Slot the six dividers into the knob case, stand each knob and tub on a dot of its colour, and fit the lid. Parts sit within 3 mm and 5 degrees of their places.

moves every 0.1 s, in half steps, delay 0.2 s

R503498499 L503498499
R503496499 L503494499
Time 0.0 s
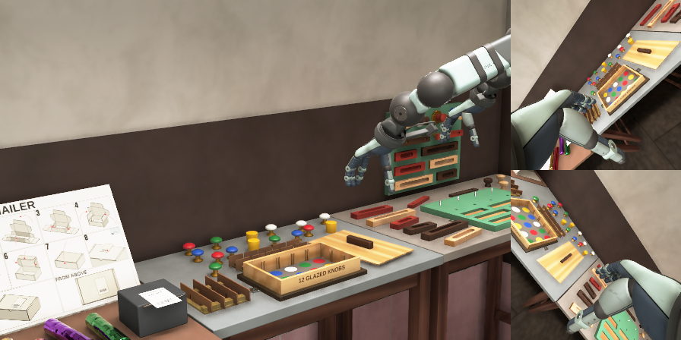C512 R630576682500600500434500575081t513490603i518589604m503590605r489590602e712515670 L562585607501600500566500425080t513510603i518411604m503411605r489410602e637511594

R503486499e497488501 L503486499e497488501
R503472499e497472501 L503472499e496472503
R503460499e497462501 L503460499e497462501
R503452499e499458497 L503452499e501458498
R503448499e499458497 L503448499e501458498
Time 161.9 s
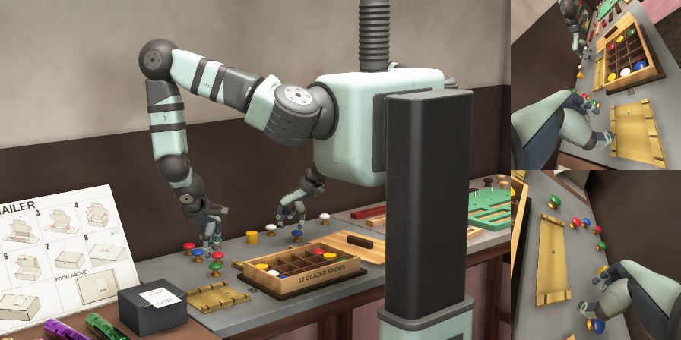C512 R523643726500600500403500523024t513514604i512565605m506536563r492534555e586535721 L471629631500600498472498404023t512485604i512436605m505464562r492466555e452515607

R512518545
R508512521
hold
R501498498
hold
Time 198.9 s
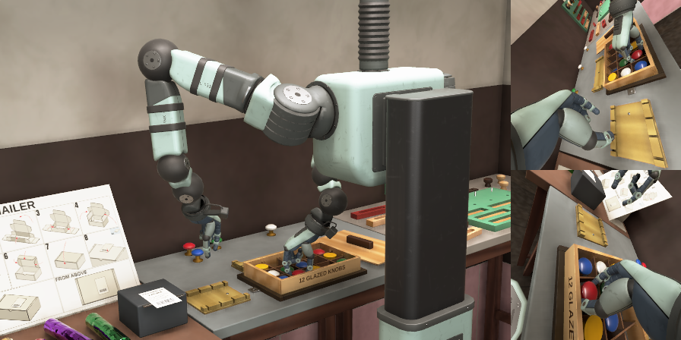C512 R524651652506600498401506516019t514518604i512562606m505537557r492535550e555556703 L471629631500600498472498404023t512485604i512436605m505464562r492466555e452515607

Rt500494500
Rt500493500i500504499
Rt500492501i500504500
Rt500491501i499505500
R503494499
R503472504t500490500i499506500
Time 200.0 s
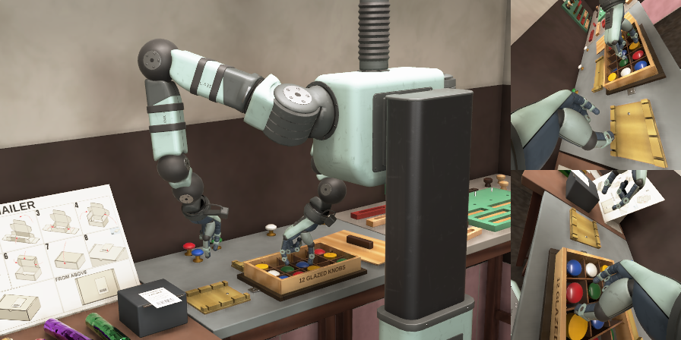C512 R522644660506600499401506516032t514508605i512567605m505537557r492535551e562547710 L471629631500600498472498404023t512485604i512436605m505464562r492466555e452515607

R483498611499504502500t499504500i500498500m500500504
R483498611501504503500
R483498611501504503500r500500501
R483500611501504503500
R485500612501504503500
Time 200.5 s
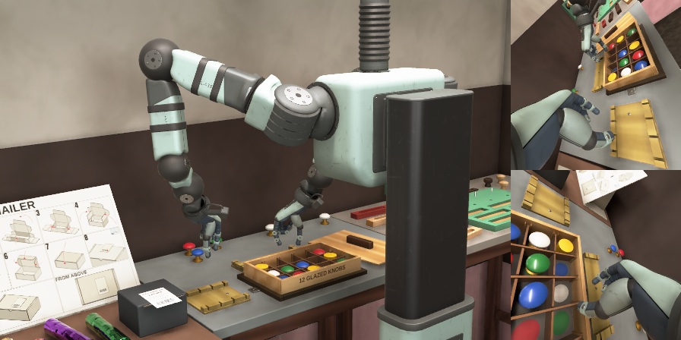C512 R518643691504600499402504519023t513514605i513564605m505537562r492533555e578539719 L471629631500600498472498404023t512485604i512436605m505464562r492466555e452515607

R486498610e526508510
R483498611501502503500e519510507
R484500610501504503500
R484500610501504503500
R483500611501504503500
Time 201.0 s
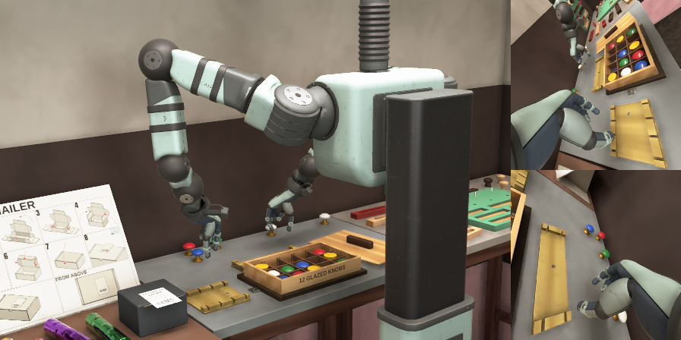C512 R512643725502600499402502522023t513515605i513564605m505537562r492533555e583541721 L471629631500600498472498404023t512485604i512436605m505464562r492466555e452515607

R482500609
R485504603501502503500
R489512581
R493518552
R497512525
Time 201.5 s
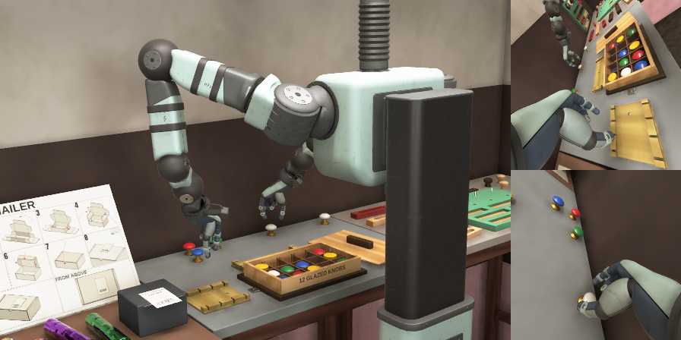C512 R508644752501600499403501524023t513515605i513564605m505537562r492533555e578551718 L471629631500600498472498404023t512485604i512436605m505464562r492466555e452515607

hold
hold
hold
hold
R503498499
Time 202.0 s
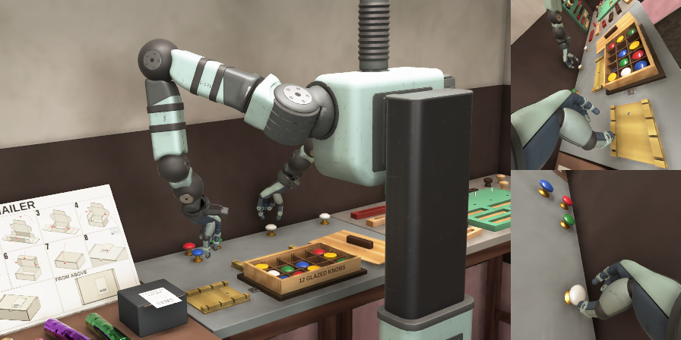C512 R507646757500600500403500524023t513515605i513564605m505537562r492533555e576555717 L471629631500600498472498404023t512485604i512436605m505464562r492466555e452515607

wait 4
R503512495t500498500i500502500
R503528493t500496500i500504500
R503534495i500504500
R502530496
R502518496
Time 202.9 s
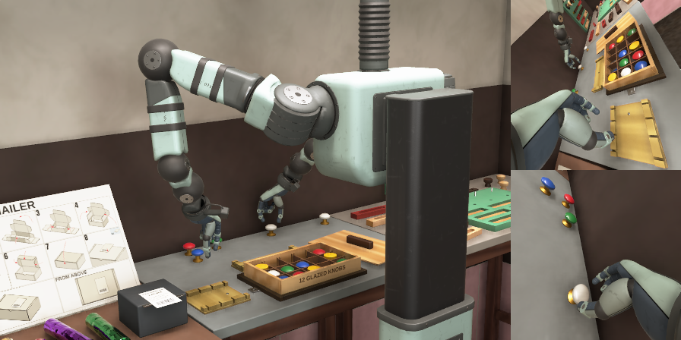C512 R508650756500600500403501524026t513513605i513566605m505537562r492533555e575560715 L471629631500600498472498404023t512485604i512436605m505464562r492466555e452515607

R502504496502502501500
hold
hold
hold
hold
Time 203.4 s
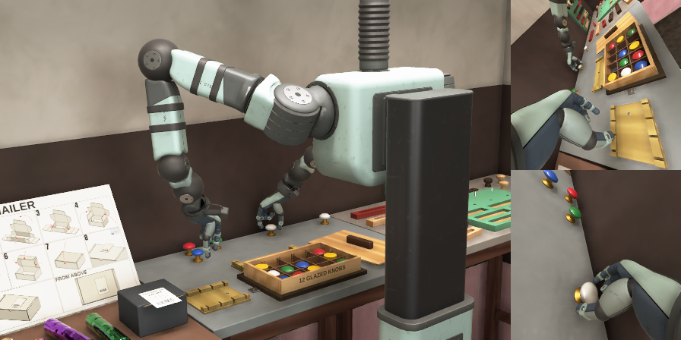C512 R507654756500600500403500525029t513511605i513568605m505537562r492533555e574562714 L471629631500600498472498404023t512485604i512436605m505464562r492466555e452515607

Rt500504500i500496500
Rt500506500i500495500
Ri500495500
Rt500505500i500495500
Rt500504500i500495500
Rt500500499i500498500
Rt500504499i500496499m500500499
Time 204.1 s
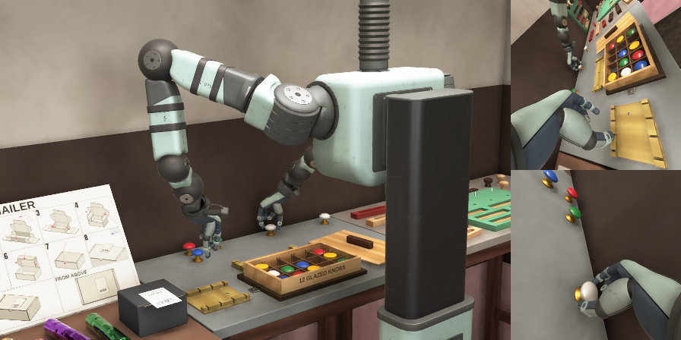C512 R507654756500600500403500525020t513517605i512562605m505537562r492533555e574562714 L471629631500600498472498404023t512485604i512436605m505464562r492466555e452515607

Rm500500498r500500498
R503484499t500506499m500500497
R503458499i501496500r500500497
R510438487m500500497
R520428461e541416530
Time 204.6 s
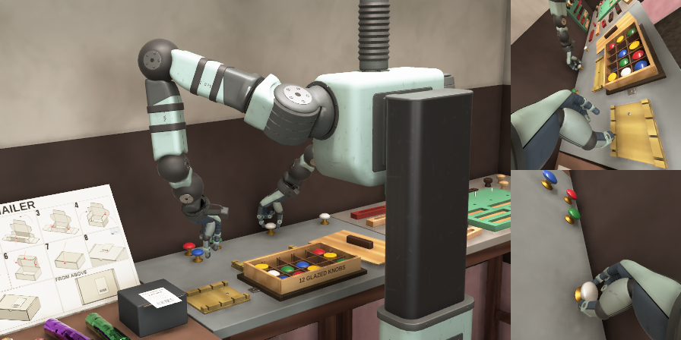C512 R507648756500600500403500525019t513517604i513562605m505537559r492534553e575558716 L471629631500600498472498404023t512485604i512436605m505464562r492466555e452515607

R531438433500498500500i500495499m500500498r500501499
R540464410r500501499
R546488398498496499500
R545498395
R545500395498496499500
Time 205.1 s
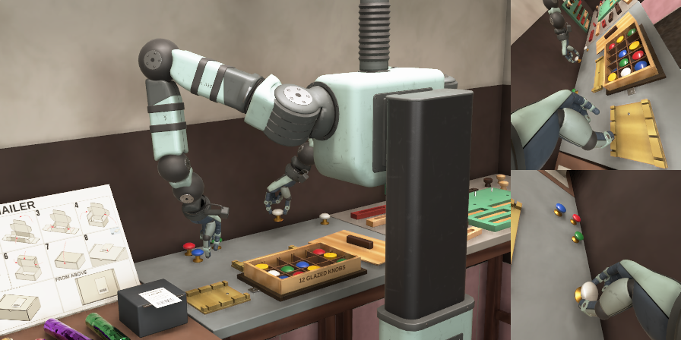C512 R516638735500600501403500523019t513517604i512562605m505537557r492534551e588538722 L472629631500600498472498404023t512485604i512436605m505464562r492466555e452515607

R545500395e524494505
R545500395498496499500
R545498395497496501500
R544498397499496502500
R546500398500496500500
